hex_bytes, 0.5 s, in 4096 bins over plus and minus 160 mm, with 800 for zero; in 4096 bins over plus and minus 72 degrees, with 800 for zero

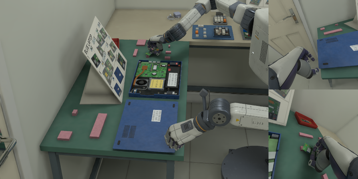R 72 920 1894, -22 96 16, -71 -27 65, 4, tips 17 32 107, 18 58 108, 7 43 71, -10 40 63, -21 40 57. L 117 857 1032, -14 94 32, 98 8 17, 16, tips 15 -25 124, 15 -69 125, 6 -43 74, -10 -40 66, -21 -39 59. Base. Camera 929, -2 52 85, 100 4 0

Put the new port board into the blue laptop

80E86A679800800800FC780080080080080080080180E7EC80080E7F77F48027F1800800800800800800D3F800800800800800800800800800800800800800800800800800800
